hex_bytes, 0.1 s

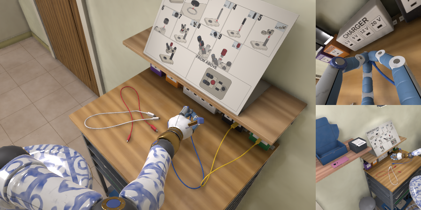R 124 727 603, 44 31 84, 11 91 -39, 0, tips 0 -6 145, 8 3 146, -9 3 146. Camera 1655, 0 75 67, 100 0 0

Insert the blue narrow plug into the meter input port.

8217E17B881B897765F89800800800800800800800800800
